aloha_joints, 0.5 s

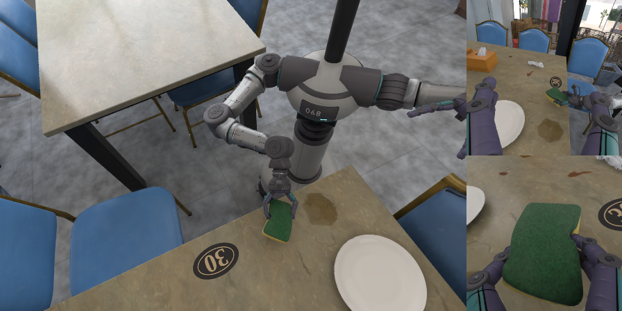R joints 83 27 107 106 34 72 -29, 460 -22 64, 83 26 -49, 31 -95 1, 49, tips 0 -31 96, 8 29 97, -8 28 97. L joints 154 73 81 108 115 54 -76, 316 201 323, 79 -59 -19, -59 -80 3, 83, tips 0 50 96, 8 -49 97, -8 -49 97. Torso joints 94. Camera 669 4 719, -44 -26 -86, -36 93 -10
[2.682, 1.280, 1.418, 1.890, 2.009, 0.937, -1.335, 1.00, 0.000, 0.050, 0.096, 0.008, -0.049, 0.097, -0.008, -0.049, 0.097, 1.441, 0.469, 1.860, 1.842, 0.602, 1.263, -0.512, 0.58, 0.000, -0.031, 0.096, 0.008, 0.029, 0.097, -0.008, 0.028, 0.097, 0.094]

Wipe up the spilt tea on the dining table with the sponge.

[2.686, 1.268, 1.422, 1.873, 2.016, 0.945, -1.339, 1.00, 0.000, 0.050, 0.096, 0.008, -0.049, 0.097, -0.008, -0.049, 0.097, 1.407, 0.518, 1.863, 2.097, 0.715, 1.207, -0.579, 0.40, 0.000, -0.027, 0.096, 0.008, 0.024, 0.097, -0.008, 0.023, 0.097, 0.090]
